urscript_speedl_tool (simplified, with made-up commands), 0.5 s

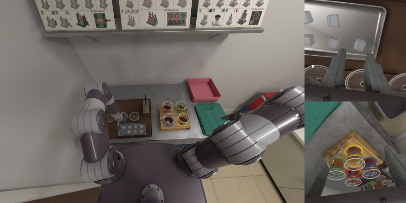R 457 623 264, -32 93 17, -49 -1 -87, 94. L -259 842 364, 0 100 1, -100 0 4, 32. Base. Camera 931, 0 81 59, 100 0 0

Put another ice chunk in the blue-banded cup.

right: speedl(in_tool([0.001, 0.000, 0.000, 0.00, 0.00, 0.00]), a=5)
right: rq_move(0)
left: speedl(in_tool([0.004, 0.013, 0.011, 0.01, 0.01, 0.00]), a=5)
left: rq_move(167)
set_base([0.000, 0.000, 0.000])
